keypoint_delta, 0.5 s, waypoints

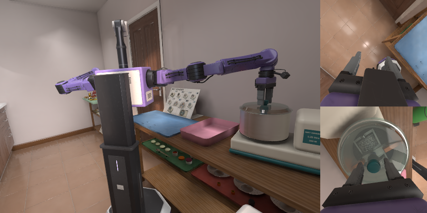R 515 190 798, -1 100 -1, -86 -1 -50, 60. L -572 168 1592, 10 94 33, 96 0 -29, 72. Base. Camera 463, -2 22 98, 100 7 0

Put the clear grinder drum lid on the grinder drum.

R494449517500500501500500501 L500500500 B500500500
